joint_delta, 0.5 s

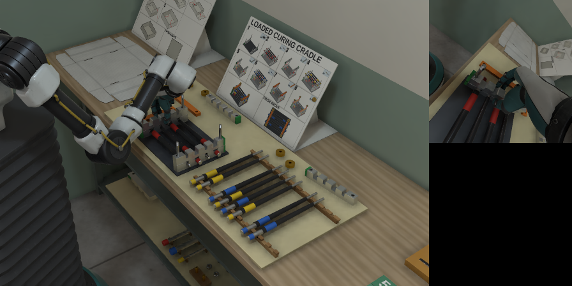R joints 21 21 97 55 -96 -53, 481 -248 58, 0 0 -100, 41 91 0, 27, tips 15 25 124, 23 68 125, 6 68 125, -10 41 63, -22 40 58. Torso joints 348. Base. Camera -828 -1203 1138, 70 41 -59, 50 -87 0

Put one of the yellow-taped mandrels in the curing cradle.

R511513533518474535501t500500500i500500500m500499500r500499502l501499501 B500500500
